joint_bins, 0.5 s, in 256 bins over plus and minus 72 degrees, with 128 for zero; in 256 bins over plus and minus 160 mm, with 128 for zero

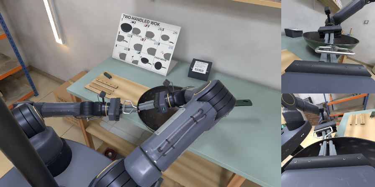R joints 14 60 16 80 27 77 62, 458 -30 82, -44 82 -36, 90 40 -18, 8. L joints 69 104 63 123 19 -3 34, 443 -3 68, 51 -86 1, -86 -51 2, 8. Torso joints 528. Base. Camera -97 -351 746, 64 38 -67, 51 -86 0

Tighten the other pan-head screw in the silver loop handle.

128 128 128 128 128 128 128 14 132 136 128 132 113 119 115 0 128 128 128 128
